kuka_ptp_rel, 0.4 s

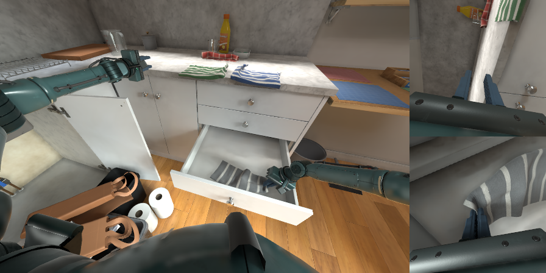R joints 75 38 -120 73 107 -32 -140, 510 -211 513, 14 33 -94, 23 91 35, 3. L joints 98 56 -102 66 27 -4 -22, 744 422 973, 99 -10 -8, -8 2 -100, 26. Torso joints 207. Base. Head 12 42. Camera 111 17 1142, 73 15 -67, 21 -98 0

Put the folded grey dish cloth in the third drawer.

R: PTP_REL {A1 2.52, A2 -0.75, A3 -3.09, A4 0.93, A5 -3.67, A6 -1.57, A7 7.04}
R: GRIP(0.3)
